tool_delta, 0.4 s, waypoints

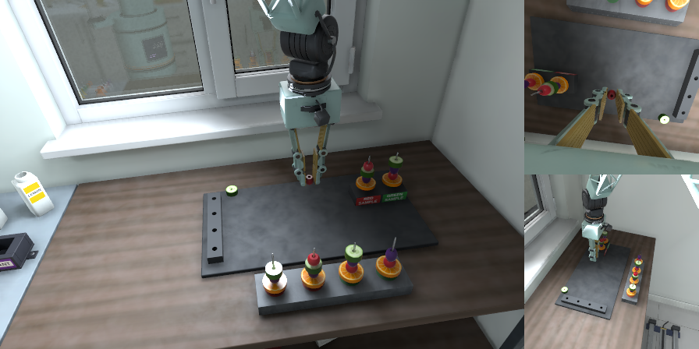R 82 538 687, 2 100 2, -99 2 -11, 22. Base. Camera 659, -4 61 79, 100 7 0

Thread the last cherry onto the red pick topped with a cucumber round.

R584542474498502500497 B500500500
